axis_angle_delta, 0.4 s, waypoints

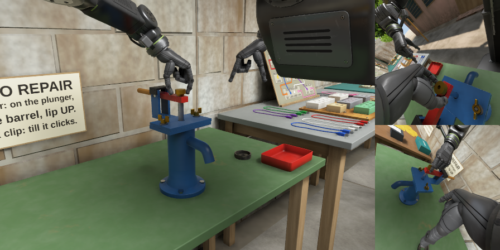R 432 -155 312, 0 0 -100, 65 76 0, 60, tips 12 -10 103, 13 88 104, 5 36 62, -8 34 55, -18 33 50. L 480 54 292, 1 1 -100, 35 94 1, 21, tips 13 -17 104, 12 -63 105, 6 -37 54, -9 -35 48, -19 -35 43. Base. Camera -193 462 414, 81 -52 -27, -55 -84 -2

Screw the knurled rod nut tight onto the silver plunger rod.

right position: -0.1 0.1 0.1; rotation: -0.17 -0.07 0.98 0.9; gripper: 6.0; thumb: 0.0 0.0 0.0; index: 0.0 0.0 0.0; middle: 0.0 0.0 0.0; ring: 0.0 0.1 -0.2; little: -0.1 0.0 -0.1
left position: -0.2 0.1 0.2; rotation: -0.01 0.00 1.00 46.8; gripper: 2.3; thumb: 0.0 0.2 0.0; index: 0.0 -0.1 0.0; middle: 0.0 0.1 0.8; ring: 0.0 0.2 0.4; little: 0.1 0.2 0.5
base: 0.0 0.0 0.0
